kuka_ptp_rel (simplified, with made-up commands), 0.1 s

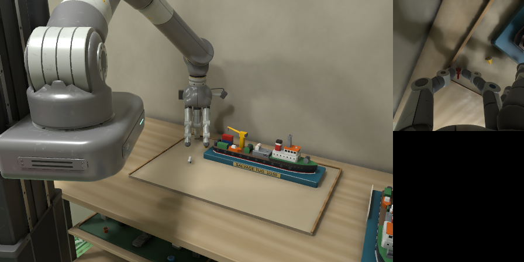R joints -95 63 -35 83 29 55 116, 254 598 37, 0 0 -100, 7 -100 0, 13, tips 0 -19 176, 30 125 156, 0 17 178, -30 123 159. Torso joints 868. Base. Camera 332 -660 567, -6 92 -39, 100 7 1

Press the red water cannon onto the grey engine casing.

GRIP(3.7)
SET_middle({middle_x 0.0, middle_y -1.0, middle_z 0.0})
